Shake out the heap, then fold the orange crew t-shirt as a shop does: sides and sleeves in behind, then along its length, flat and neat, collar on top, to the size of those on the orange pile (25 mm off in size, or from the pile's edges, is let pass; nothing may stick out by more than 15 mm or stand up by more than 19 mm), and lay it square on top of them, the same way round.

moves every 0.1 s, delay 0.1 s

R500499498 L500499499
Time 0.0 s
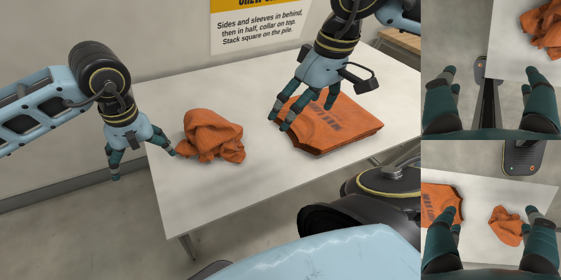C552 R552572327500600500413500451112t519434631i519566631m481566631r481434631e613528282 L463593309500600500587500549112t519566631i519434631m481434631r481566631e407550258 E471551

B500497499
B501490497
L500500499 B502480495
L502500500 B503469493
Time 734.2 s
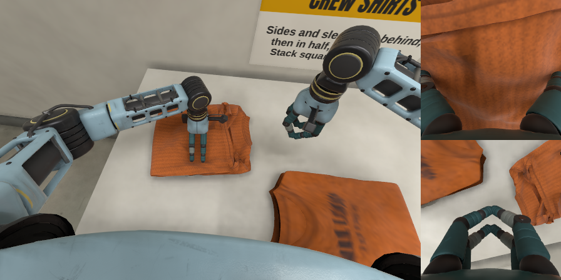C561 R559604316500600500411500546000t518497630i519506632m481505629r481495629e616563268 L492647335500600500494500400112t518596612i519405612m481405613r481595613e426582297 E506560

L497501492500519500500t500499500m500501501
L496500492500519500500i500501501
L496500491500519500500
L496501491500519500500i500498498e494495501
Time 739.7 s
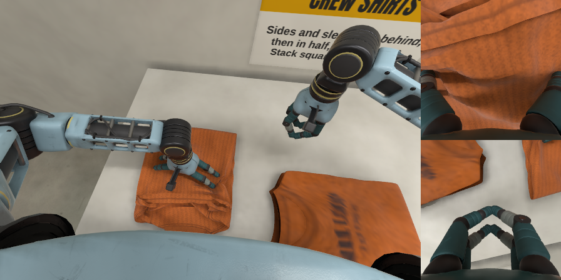C561 R559604316500600500411500546000t518497630i519506632m481505629r481495629e616563268 L484644301500600500405500530112t519596611i519409615m481406613r481594613e409574293 E506560

L500464499t500499501i500497497r500501499
L500462500i500499499m500499499
L499463499
L500469499
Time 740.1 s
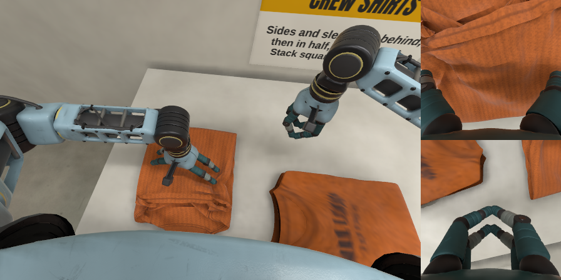C561 R559604316500600500411500546000t518497630i519506632m481505629r481495629e616563268 L484633301501600500405500530112t519595612i519406613m481408614r481592614e408570294 E506560

L500475499
L500484499e501491504
hold
hold
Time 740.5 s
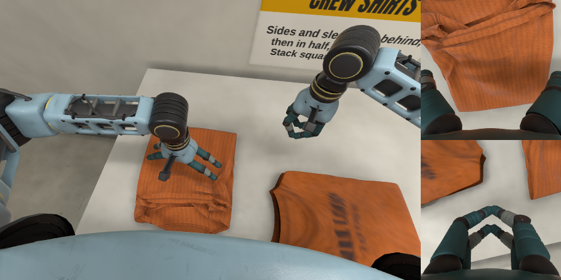C561 R559604316500600500411500546000t518497630i519506632m481505629r481495629e616563268 L484625301500600500405500530112t519595612i519406613m481405612r481593614e407567295 E506560

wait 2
Lt500499501i500499500m500501501
Lt500493506i500505505m500506506r500495504
Lt500484513i500515512m500516513r500486511
Lt500478515i500521515m500523516r500477516
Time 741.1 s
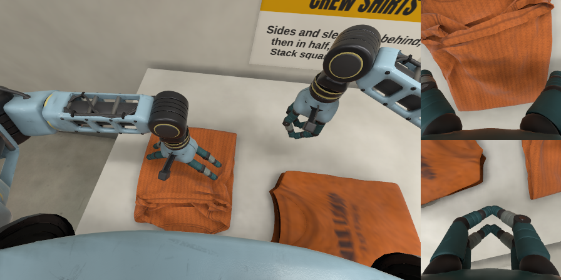C561 R559604316500600500411500546000t518497630i519506632m481505629r481495629e616563268 L484625301500600500405500530112t519593614i519406614m481406614r481593614e407566296 E506560

Lt500478513i500520513m500523514r500477514
Li500517508m500516508
hold
Li500506502
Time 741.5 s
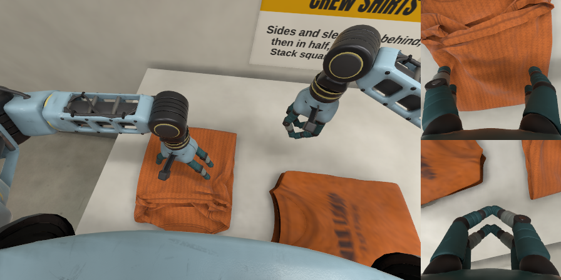C561 R559604316500600500411500546000t518497630i519506632m481505629r481495629e616563268 L484625301500600500405500530112t519569630i519428629m481430630r481569630e407566296 E506560

hold
B498501500
B489503499
B476506497
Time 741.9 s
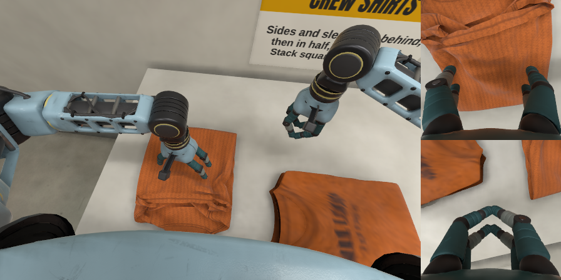C561 R559604316500600500411500546000t518497630i519506632m481505629r481495629e616563268 L484625301500600500405500530112t519566631i519434631m481434631r481566631e407566296 E506560

B463510496
B452514495
B444516495
B440517494
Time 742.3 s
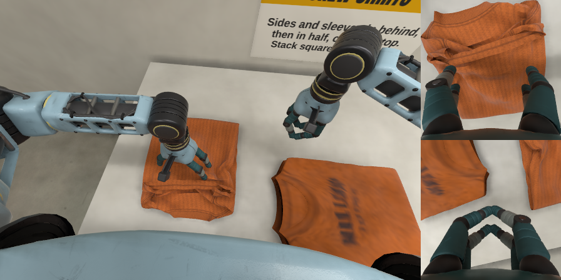C561 R559604315500600500411500546000t518497630i519506632m481505629r481495629e616563267 L483624300500600500405500530112t519566631i519434631m481434631r481566631e407566295 E506560

B441516494
B446515494
B455512495
B466510496
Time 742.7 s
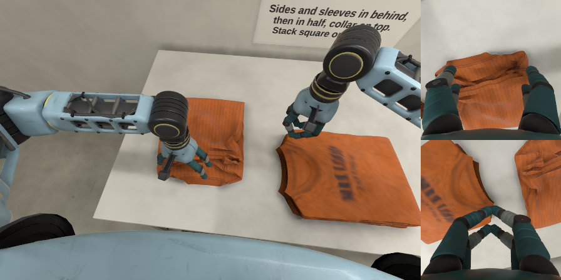C561 R559604317500600500411500546000t518497630i519506632m481505629r481495629e617563269 L484624301500600500405500530112t519566631i519434631m481434631r481566631e408566297 E506560

B479506498
hold
hold
hold
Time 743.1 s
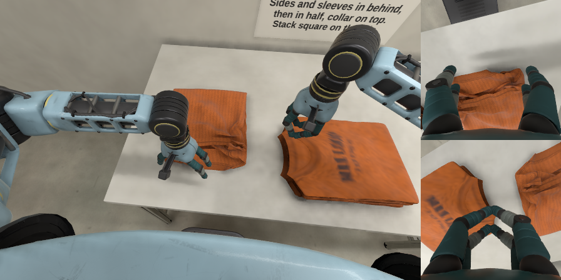C561 R559604317500600500411500546000t518497630i519506632m481505629r481495629e617563270 L484624302500600500405500530112t519566631i519434631m481434631r481566631e408566297 E506560

hold
hold
hold
hold
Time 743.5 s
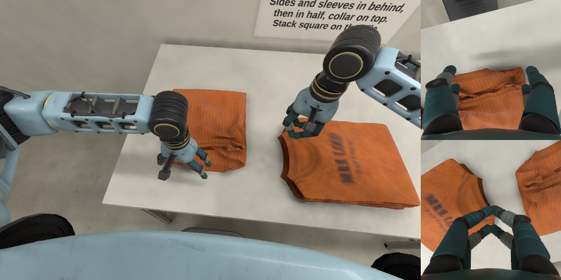C561 R559604316500600500411500546000t518497630i519506632m481505629r481495629e616563268 L484625301500600500405500530112t519566631i519434631m481434631r481566631e407566296 E506560

hold
R497501501500502500500r500523485 L498499502500502500500t500496500i500504500m500504500r500496500
R493501502500505500500t501514491i500474483m500481489r500519489 L495497504500505500500t500488500i500512500m500512500r500488500
R488502504500509500500t500502497i500490493m500494497r500506497 L491495508500509500500i500512500
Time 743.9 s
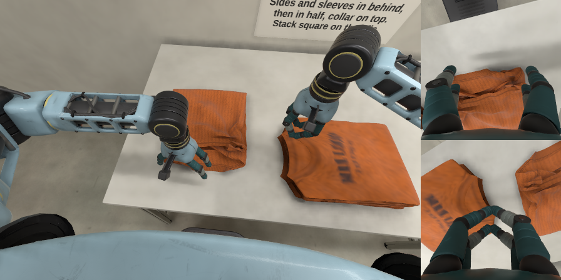C561 R559604317500600500412500547000t518497630i519506632m481505629r481495629e616563268 L483625301500600500405500531112t519565631i519435631m481434631r481565631e407566296 E506560

R485503506500512500500t500492500i500505498m500507501r500494501 L488493512500512500500t500489500i500511500m500511500r500490500
R483505507500514500500t500491501i500508500m500509502r500492502 L486493514500514500500t500489500i500511500m500511500r500490500
R483505508501514500500 L486493514500514500500t500489500i500511500m500511500r500490500
R483505508501515500500 L486493514500515500500t500489500i500511500m500511500r500490500
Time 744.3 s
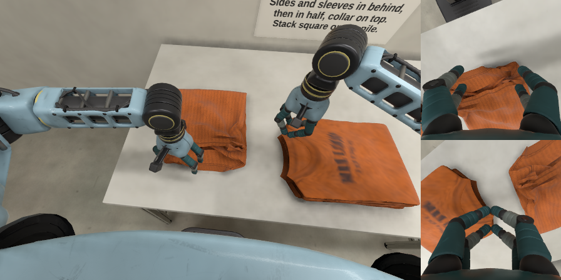C561 R555605319500600499418500557002t518490630i519509630m481509630r481491629e613564272 L480623305500600500409500542086t519551632i519449631m481448632r481552632e404563295 E506560

R483505508501515500500t500498500 L487493514501515500500t500489500i500511500m500511500r500490500
R483505507500515500500 L488494514501515500500t500489500i500511500m500511500r500490500
R483505507500514500500 L490495514500514500500t500489500i500511500m500511500r500490500
R484505508501514500500 L491496514500514501500t500488499i500512499m500511499r500489499
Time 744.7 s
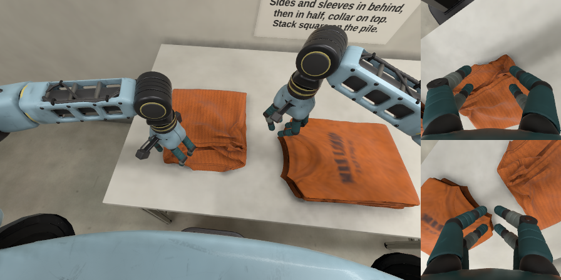C561 R549607321500600499429500570011t518486631i519513631m481514631r481487631e609566276 L476621310501600500418501557059t519537632i519461632m481461632r481541632e401561293 E506560

R485506508501515500500 L492496514500514501500t500488499i500512499m500512499r500489499
R486506507501515500500 L494497513500515501500t500487500i500512500m500512500r500488500
R486506507501515500500 L495497513500515500500t500488500i500512500m500512500r500488500
R487506507500514500500 L497498513501515500500t500495500i500511500m500512500r500488500
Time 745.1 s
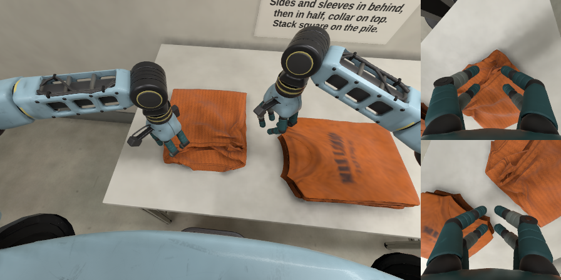C561 R544609324500600500442500581011t518486631i519514631m481514631r481487631e604568279 L473619314500600499428500569031t519522631i519475631m481474631r481528631e400560292 E506560

R487506507500513500500 L498499513501515500500t500496500i500505500m500505500r500489500
R487506507500512500500 L499499513501514500500i500504500m500505500r500495500
R487506506501512500500 L500500513500514500500t500499500m500502500
R487506506501511500500 L500499513500514500500t500495498i500508497m500508497r500494497
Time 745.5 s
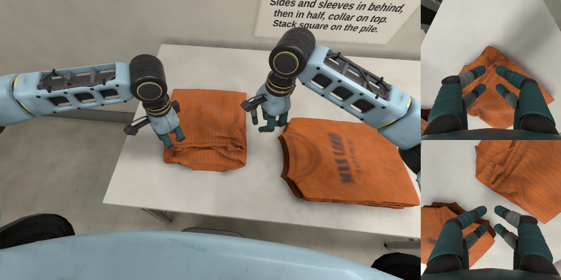C561 R540611327501600499455501589011t518486631i519514631m481514631r481487631e600570282 L472619319500600500441500581015t519515631i519484631m481483631r481516631e401559293 E506560

R488506506501511500500 L500500512500515500500t500499500i500501500m500501500r500498500
R489506507501511501500 L500500512501515500500
R489506507500511501500 L500500512501515500500t500502501m500498501
R489506507500512500500 L500500512501515500500
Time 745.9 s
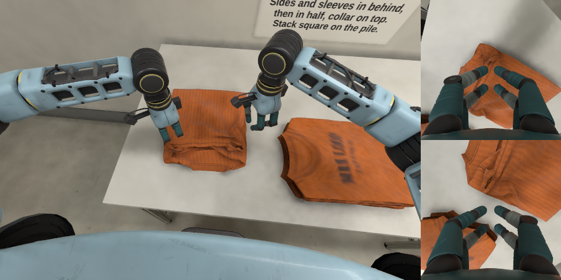C561 R535613329500600500467500594011t518486631i519514631m481514631r481487631e596571284 L472619324500600499456501590009t519513631i519487630m481487630r481514631e402559294 E506560

R489507507500512500500 L500500512500515500500
R489507506501512500500 L500501512500514500500
R489507506501511500500 L500501512500514500500
R490507506501511500500 L500501512501514500500
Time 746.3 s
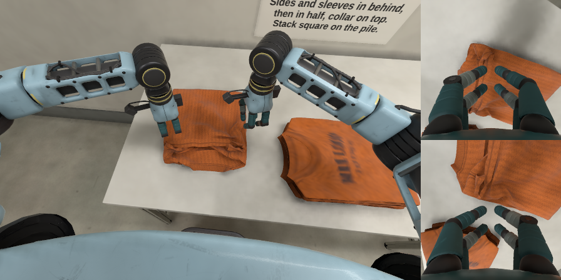C561 R532616332500600499480501598011t518486631i519514631m481514631r481487631e591572286 L472619328500600499472501596012t519514631i519486631m481486631r481514631e404559295 E506560

R490507506501511500500 L500501512501515500500e506496505
R491507506501511500500 L501501512501515500500
R491507506500511500500 L501502512500515500500
R492507506500511500500 L501502511500514500500
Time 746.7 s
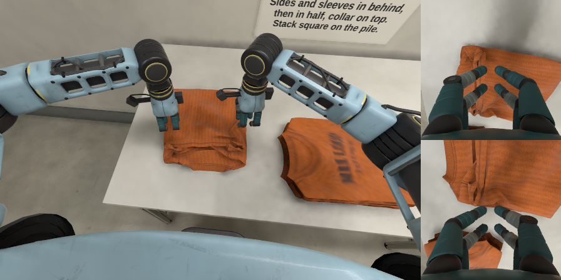C561 R528618334500600500493500600011t518486631i519514631m481514631r481487631e588574287 L472620332500600500488500599012t519514631i519486631m481486631r481514631e405558296 E506560

R492507506500511500500 L501503510500514500500
R493506505501510500500 L501503509501512500500
R495504503501508500500 L500502507501510500500
R497502502
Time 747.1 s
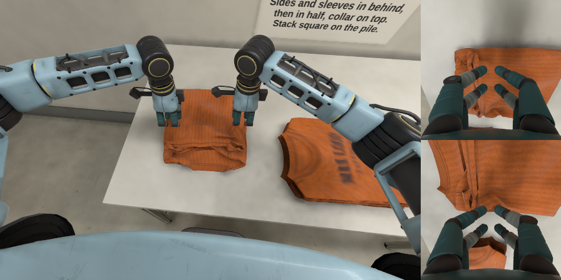C561 R525621337501600499505501600011t518486631i519514631m481514631r481487631e584575288 L472621336500600499504501600012t519514631i519486631m481486631r481514631e407558297 E506560

R499501500
hold
L501500499
hold
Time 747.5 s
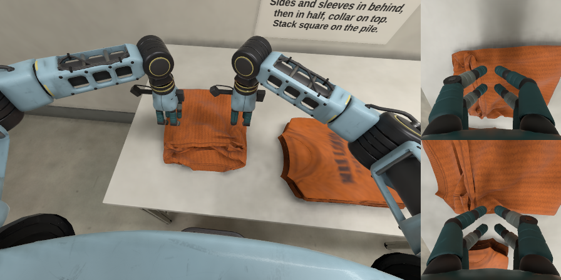C561 R525622337501600500509500600011t518486631i519514631m481514631r481487631e583575289 L472621337500600500509500600012t519514631i519486631m481486631r481514631e407558297 E506560

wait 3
L501499499
hold
hold
R501503500498500501500 L501503499498500500500
R501507501496500501500 L501508499496500500500
R501514503493500501500 L500514499493500501500
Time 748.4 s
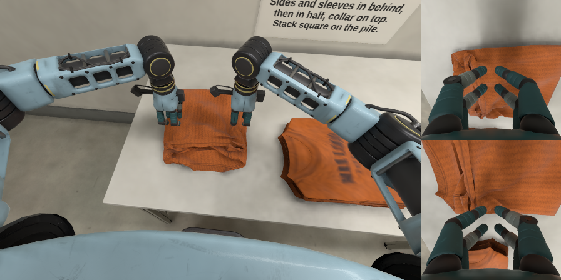C561 R525622338500600500509500600011t518486631i519514631m481514631r481487631e583575289 L473622338500600500509500600012t519514631i519486631m481486631r481514631e408558298 E506560

R501519504491500501500 L500519500491501501500
R501522505489500501500 L499521500489501501500
R501523504489500502500 L500523500489501501500
R501523503489500502500 L500523500489500501500
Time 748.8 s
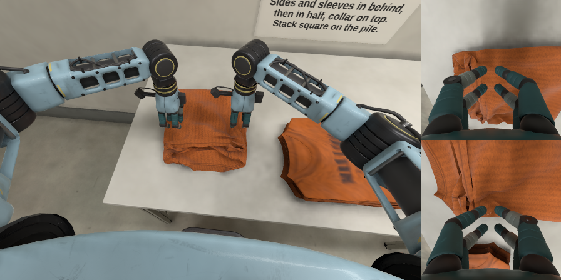C561 R525627339499599490509510599011t518486631i519514631m481514631r481487631e579576289 L472627338499599490510510599012t519514631i519486631m481486631r481514631e411561299 E506560

R501523501490501501500 L500523500490500501500
R501523500 L500523499493500501500
R501522499497500500500 L500522499
R500519499 L500519499
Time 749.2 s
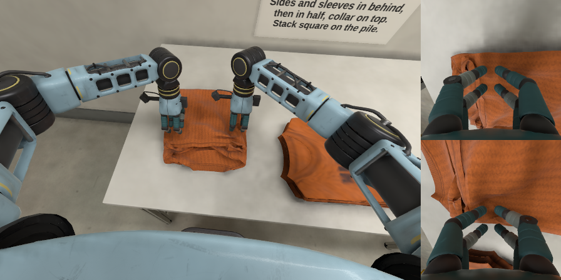C561 R525635340498597477510523597011t518486631i519514631m481514631r481487631e572577290 L472635337498597478510522597012t519514631i519486631m481486631r481514631e417565301 E506560

R500515499 L500515499
L500509499
R501504499
hold
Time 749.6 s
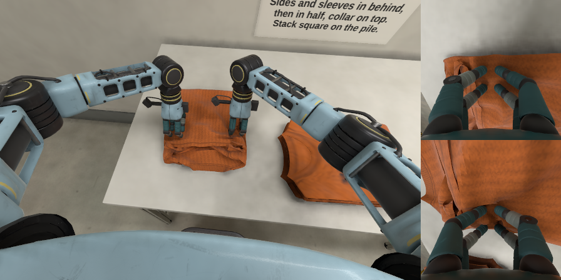C561 R525641340498597477509524597011t518486631i519513631m481514631r481487631e570578290 L472641338498597477510523597011t519514631i519486631m481486631r481514631e418567301 E506560

Ri500501500
hold
hold
R500500497502500500500t500488500i500515500m500512500r500487500e504498500 L500501498502499500500t500514500i500488500m500488500r500514500
R499500495504500500500t500476500i500531498m500524500r500475500 L499501496504499500500t500530499i500476500m500476500r500529499
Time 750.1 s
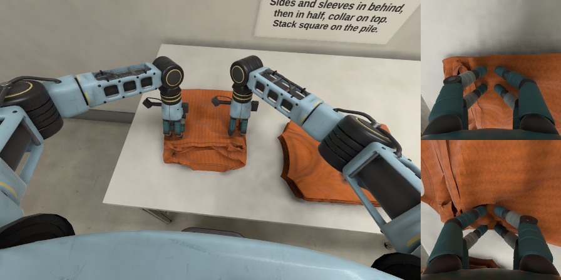C561 R525641340498597477509523597012t518485631i519513631m481514631r481486631e570578290 L472641338498597477510523597012t519514631i519486631m481486631r481514631e418567301 E506560

R500500494505500499500t500466500i500547496m500534500r500465500 L499501495505499499500t500545496i500466500m500466500r500546496
R500500494505500499500t500460499i500559491m500539500r500461500 L500501494505500499500t500553492i500463500m500463500r500556492
R500501495504500499500t500460497i500555488m500535499r500465499 L499503495504500499500t500546489i500472499r500550488
R500502495504500500500t500468495i500549483m500526498r500478499 L500503495503500500500t500530490i500484499r500537487
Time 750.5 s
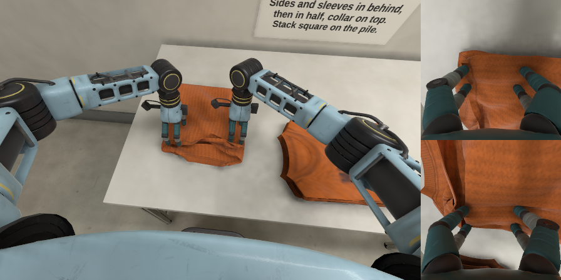C561 R525641339498599483509517598084t518452633i519553630m481550632r481449632e573579290 L472641337499599483509517598098t519564627i519450632m481450632r481559629e415567301 E506560

R500502494503500500500t500477494i500532484m500517497r500490499 L499502496502500500500i500494499r500521490
R500501494t500499500i500513492m500509497 L500500495502500500500t500501500r500508496
R500500493502500500500t500508503i500492506 L500499494502500500500t500484510i500505501m500504501r500484509
R500500494502500500500i500478514m500502499 L500499494502500500500t500473513i500514503m500514503r500468513
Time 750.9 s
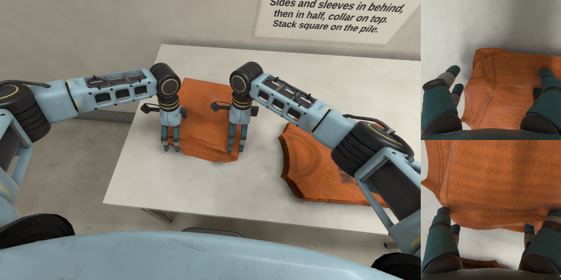C561 R524642337498599487510513599112t518427629i519593615m481571630r481433631e577580288 L472642335499599486509514599112t519583621i519440631m481441631r481583620e413567298 E506560

R500499494502500500500t500505501i500476514m500499500 L500499494502500500500t500468512i500524503m500524503r500458513
R500499495502500500500i500481510m500496502 L500500494t500471507i500528501m500528501r500459507
R500500495i500486506m500494502 L499502494501500500500t500481503i500519500m500519500r500471503
R500500495501500499500i500489505 L499503494t500492500i500505499m500505499r500486500
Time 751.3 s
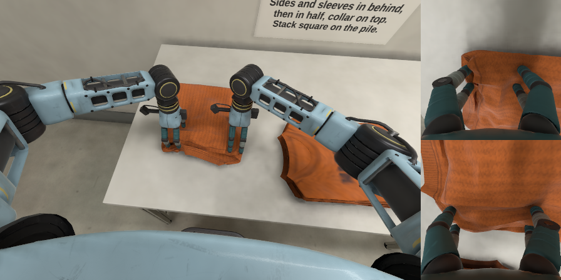C561 R524641336498599490509511599112t518434631i519571629m481570630r481433631e579581287 L472641334499600490509510599069t519549634i519464634m481464634r481545634e411567298 E506560

R500501495501500499500i500490504 L499503493500500500500t500490497i500504497m500504497r500489497
R500500494 L499503493t500493497i500500497m500501497r500494497
R499501494501500500500 L499502493500500500500i500499498m500500498r500496498
R500500494i500494502 L500501494t500493498i500502498m500502498r500495498
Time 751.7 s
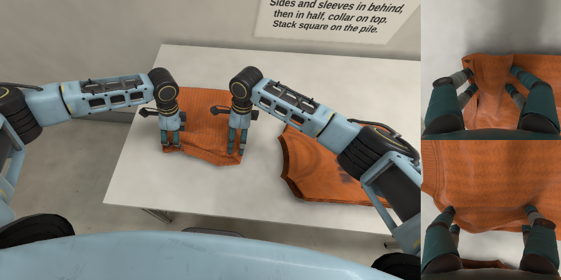C561 R524641334499600491510509599112t518434631i519565631m481566631r481433631e580581286 L472642332499600491509509599054t519540632i519469632m481469632r481535632e410567297 E506560

R500500494i500494502 L500501494t500494499i500502499m500502499r500496499
R500500495500500500500 L500501494501500500500
R500500495 L500501494
R500501495501500500500i500496501 L500501494e498497500
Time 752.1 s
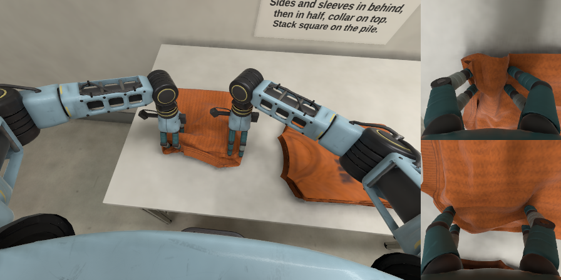C561 R524641333499600492510508599112t518434631i519564632m481566631r481433631e581582285 L471642331499600492509508599049t519535630i519470630m481470631r481532631e409567296 E506560

R500501494i500497501 L499501494501500500500
R500501494501500500500 L499500495
R500500494i500498501 L499500495501500500500
R500500495501500500500i500498501 L500500495501500500500r500499500
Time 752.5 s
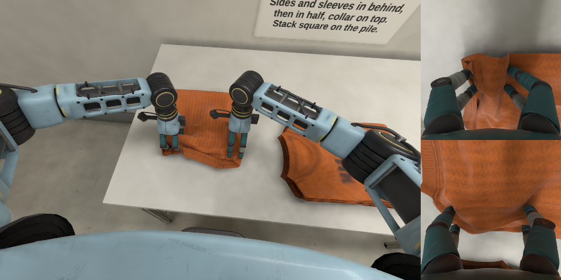C561 R524641331499600494510506599112t518434631i519564632m481566631r481433631e582582285 L471642329500600494509506599048t519535630i519470630m481470631r481532631e408566296 E506560

R500500495i500498501 L500501494
R500501495501500499500i500498501 L500501494501500500500i500500501
R500501494i500499500 L500501495501500500500
R500500494501500500500 L500500495501500500500m500500501
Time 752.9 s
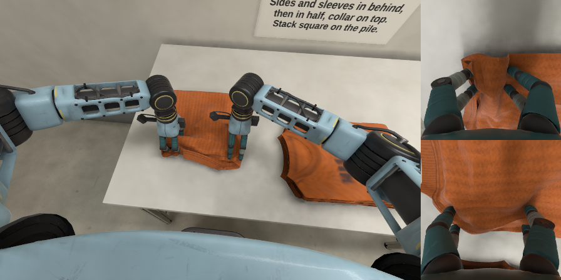C561 R524642330499600495510505599112t518434631i519565632m481566631r481433631e583583284 L471642328500600495509505599048t519535630i519470631m481470631r481532631e407566295 E506560

R500500494 L500500495501500500500
R500500495501500500500 L499500494501500500500
R500500495i500499501 L499501495t500499501
R500500495 L500501495
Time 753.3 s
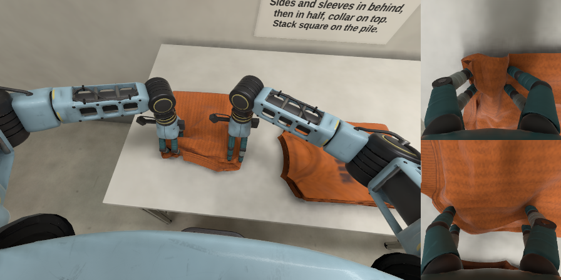C561 R524642329499600496510504599112t518434631i519565631m481566631r481433631e584583283 L471642327500600497509503600049t519534630i519470631m481469631r481532631e406566295 E506560

R500500495
R500500495501500500500 L500500498500500500500
R500501495
R500501495
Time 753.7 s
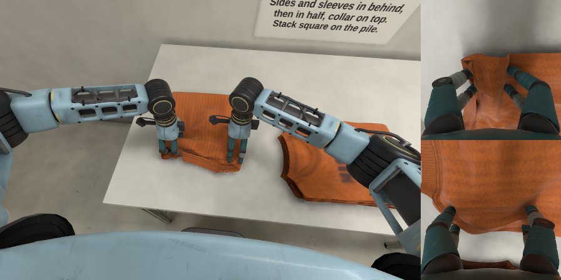C561 R524642327499600497510503599112t518434631i519566631m481566631r481433631e585584283 L471642326500600497509503600049t519535631i519470631m481469631r481532631e405566294 E506560

Rt500500501i500498500
R500500497
hold
hold
hold
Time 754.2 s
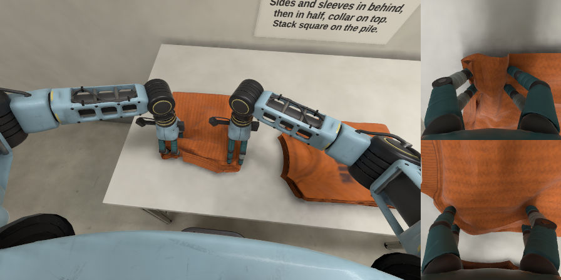C561 R524642326499600498510502599112t518434632i519566631m481566631r481433631e586584282 L471642326500600497509503600049t519535631i519470631m481469632r481532631e405566294 E506560

L501500498499501500500t500501500i500498500m500499500r500501501
L501500496498501500500t500508500i500489500m500490500r500509501
Rt501500499 L501500495t500516500i500480500m500480500r500518501
L500500495t500517500i500479500m500479500r500519500
L500500496t500515499r500518498
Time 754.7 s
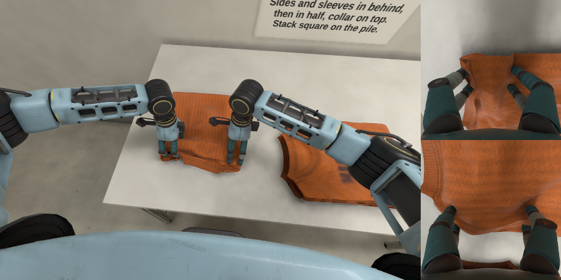C561 R524642326499600498510502599112t519434631i519566631m481566631r481433631e586584282 L471642325500600496510504599071t519545632i519457632m481457632r481542632e405566294 E506560

L500500496t500511499i500492499m500492499r500514498
Rt499500500 L500500496500500500500t500507499r500510498
Ri500499501 L500500495r500507498
L500500495t500501500i500501500m500501500r500501500
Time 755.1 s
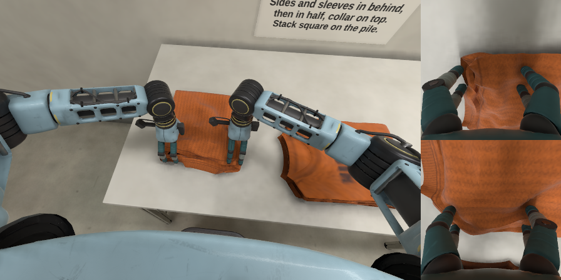C561 R524642326499600498510503599112t519434631i519566631m481566631r481433631e586584282 L471642324500600496510504599095t519558631i519447631m481446631r481557630e405566294 E506560

L500500495501500501500t500494501i500508501m500507501r500490502
L500500495t500488502i500515501m500514501r500482503
L500500495t500485502i500519501m500518501r500477502
L500500495500500500500i500512500m500512500r500484501
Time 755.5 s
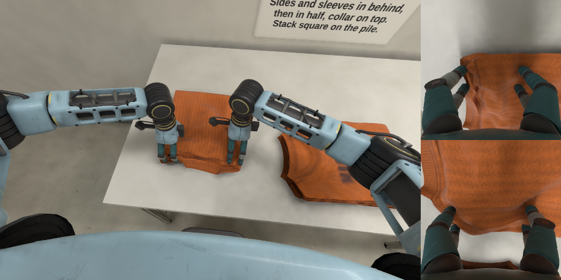C561 R524642326499600498510502599112t518434631i519566631m481566631r481433631e586584282 L471642323499600497510503599080t519551632i519456632m481455632r481549632e404566293 E506560

L499500494t500494499r500491499
Lt500495499i500502499m500503499r500495499
L500500495t500496499
Lt500496499i500501499m500502499r500496499
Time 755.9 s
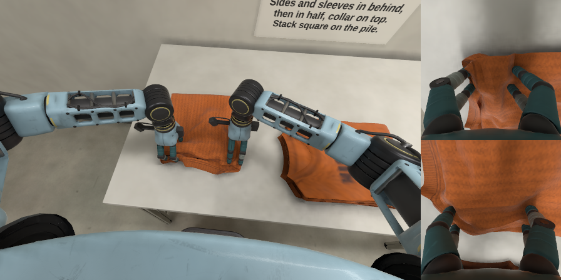C561 R524642326499600498510502599112t518434631i519566631m481566631r481433631e586584282 L471642321499600497510503599062t519542631i519464632m481464632r481539632e404566293 E506560

L500500497t500496499i500501499
Lt500497500
Lt500497500i500502500m500501500r500497500
hold
Ri500499500
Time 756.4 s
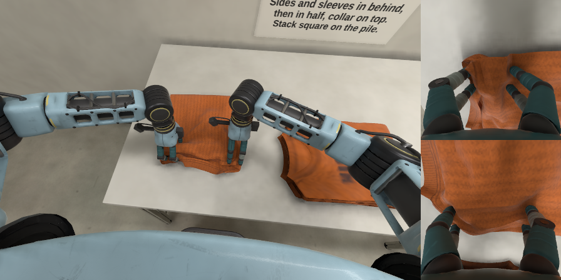C561 R524642326499600498510502599112t518434631i519566631m481566631r481433631e586584282 L471642321499600497510503599055t519538631i519466631m481465631r481536631e403566293 E506560

Lm500501500
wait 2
L500497498i500499500m500499500r500499500
L500494498t500503500i500495500m500495500r500504500
L500491496t500506500i500490500m500491500r500508500
L500489494t500507500i500489500m500490500r500509500
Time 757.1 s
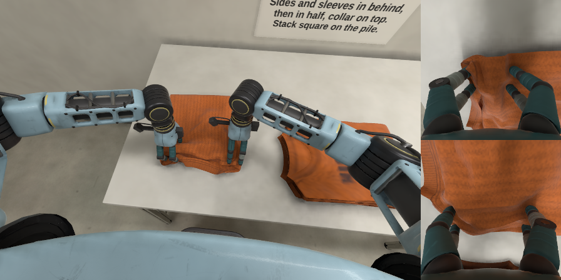C561 R524642326499600498510502599112t518434631i519566631m481566631r481433631e586584282 L470641320499600497510503599058t519539631i519464631m481463631r481537631e403566293 E506560

L500487491t500505500
L500485490
L500484490
L499483491
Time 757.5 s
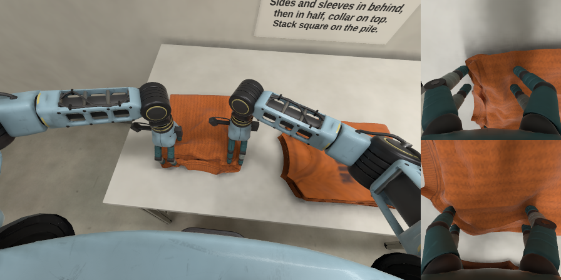C561 R524642326499600498510502599112t518434631i519566631m481566631r481433631e586584282 L470637318500600497510503599073t519545631i519455631m481455631r481545631e402564292 E506560

L499481494
Ri500500501 L500480497
L501480501
L501481504
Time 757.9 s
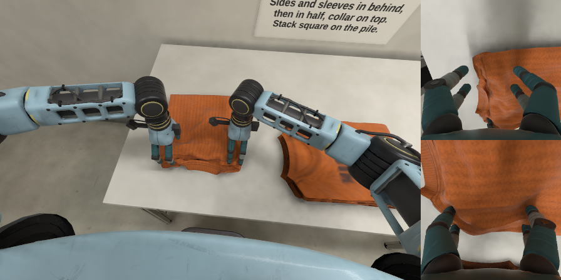C561 R524642326499600498510502599112t518434631i519566631m481566631r481433631e586584282 L470630316500600497510503599074t519545631i519455631m481455631r481545631e400562291 E506560

Ri500499500 L501484506
L501488506
L501492504
Ri500500499
